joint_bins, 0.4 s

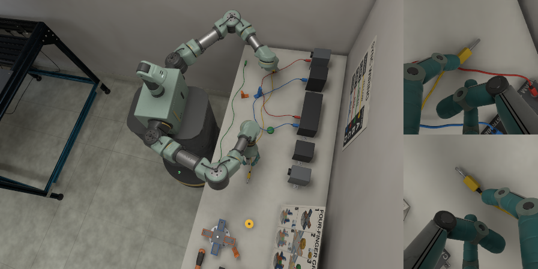R joints 101 27 -108 104 -140 131 117, 481 -220 86, 1 -50 -87, -1 87 -50, 34, tips 0 28 102, 20 12 147, -20 11 146. L joints 101 48 -109 98 -149 119 88, 535 399 86, 10 49 -87, 17 85 50, 33, tips 0 -28 103, 20 -12 147, -20 -11 147. Torso joints 280. Base. Camera 563 -563 1437, -24 32 -91, 96 19 -19

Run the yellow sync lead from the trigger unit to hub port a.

120 133 127 128 125 126 138 60 128 128 128 128 128 128 128 128 128 120 127 129 124 127 128 139 60 128 128 128 128 128 128 128 128 128 128 128 128 128
